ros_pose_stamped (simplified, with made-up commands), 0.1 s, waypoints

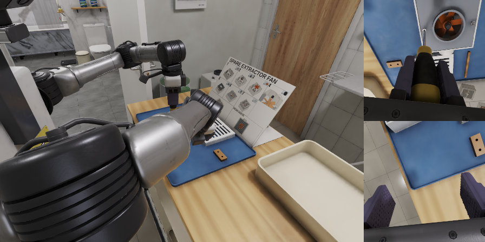R 530 46 203, -7 50 -86, 99 14 0, 94. L 487 235 234, 1 0 -100, -1 100 0, 29. Base. Camera 456 -429 598, 8 82 -57, 100 -10 1
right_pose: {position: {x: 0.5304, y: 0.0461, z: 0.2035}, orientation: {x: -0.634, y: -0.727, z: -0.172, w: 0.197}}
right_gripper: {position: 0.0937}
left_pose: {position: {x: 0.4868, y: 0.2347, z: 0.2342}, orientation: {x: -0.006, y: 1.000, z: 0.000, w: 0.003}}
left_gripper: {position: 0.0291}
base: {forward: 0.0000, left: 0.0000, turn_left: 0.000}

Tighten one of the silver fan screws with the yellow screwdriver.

right_pose: {position: {x: 0.5298, y: 0.0458, z: 0.2031}, orientation: {x: -0.634, y: -0.728, z: -0.171, w: 0.197}}
left_pose: {position: {x: 0.4858, y: 0.2348, z: 0.2362}, orientation: {x: 0.138, y: 0.990, z: 0.000, w: 0.003}}
left_gripper: {position: 0.0008}
base: {forward: -0.0003, left: 0.0006, turn_left: 0.000}
